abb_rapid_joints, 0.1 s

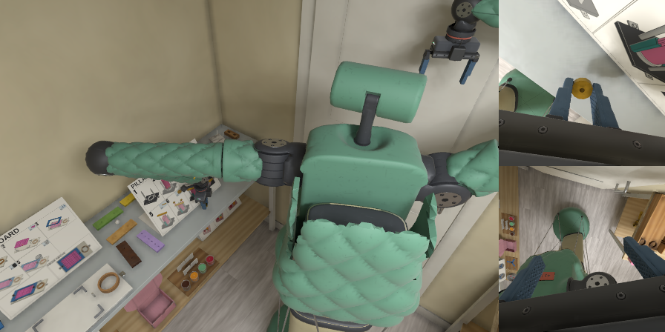R joints 10 132 37 135 151 -87 54, 347 -235 782, 0 0 -100, 0 -100 0, 110. L joints 70 101 -122 122 -120 46 -54, 305 625 45, 0 0 -100, 100 7 0, 25. Torso joints 880. Base. Camera -651 135 1289, 70 18 -69, 21 -98 -4
T_ROB_R: MoveAbsJ [9.9,131.6,36.5,134.8,150.7,-86.9,53.9], vmax, fine, tool0;
T_ROB_R: g_MoveTo 110.0;
T_ROB_L: MoveAbsJ [70.3,101.3,-122.0,122.1,-120.0,46.1,-53.8], vmax, fine, tool0;
T_ROB_L: g_MoveTo 25.3;
Set_torso [879.7];
Set_base [0.0,0.0,0.0];

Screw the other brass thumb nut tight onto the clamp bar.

T_ROB_R: MoveAbsJ [10.0,131.5,36.5,134.9,150.7,-87.0,54.0], vmax, fine, tool0;
T_ROB_L: MoveAbsJ [70.7,101.7,-120.9,122.9,-119.1,47.5,-52.2], vmax, fine, tool0;
T_ROB_L: g_MoveTo 0.0;
